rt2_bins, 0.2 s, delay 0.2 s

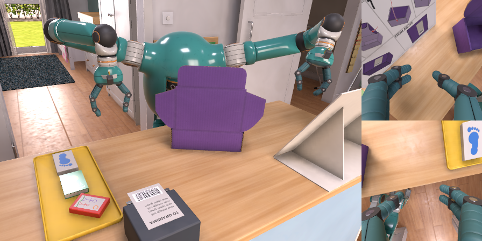R 492 -269 910, 6 2 -100, 29 -96 0, 72, tips 0 -45 146, 12 44 147, -12 44 147. L 444 427 972, 26 -28 -93, -35 -92 18, 42, tips 0 30 146, 12 -29 146, -12 -29 146. Base. Camera 1343 -103 1269, -90 7 -42, 7 100 3

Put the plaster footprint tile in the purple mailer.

0 128 128 128 128 128 128 110 128 128 128 128 128 128 128 128 128 128 128 128 128 128 128 170 128 128 128 128 128 128 128 128 128 138 102 135
